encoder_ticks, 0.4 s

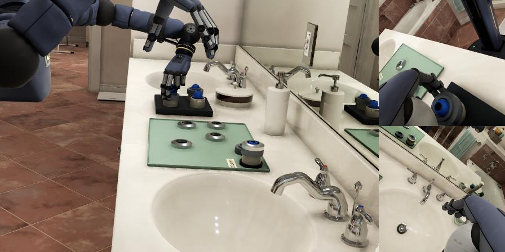R joints 85 88 -39 119 -92 103 -141, 391 -419 336, 0 0 -100, 98 -20 0, 96, tips 15 -12 123, 21 106 124, 4 106 125, -13 107 122, -28 104 102. L joints 88 53 -97 72 127 -91 -106, 512 317 62, 0 0 -100, 53 85 0, 51, tips 15 -13 124, 24 -79 125, 7 -79 125, -10 -43 56, -22 -42 51. Torso joints 710. Base. Camera 201 -1426 497, 21 93 -29, 98 -19 8
3017,3047,1603,3404,997,3216,444,96,15,-12,123,21,106,124,4,106,125,-13,107,122,-28,104,102,3044,2653,947,2868,3495,1016,846,51,15,-13,124,24,-79,125,7,-79,125,-10,-43,56,-22,-42,51,710,0,0,2048

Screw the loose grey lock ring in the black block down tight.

3018,3049,1604,3407,998,3217,445,96,15,-12,123,21,106,124,4,106,125,-13,107,122,-28,104,102,3033,2752,966,2984,3486,1200,1110,58,16,-10,124,24,-84,126,7,-83,126,-10,-42,56,-21,-41,52,710,0,0,2048
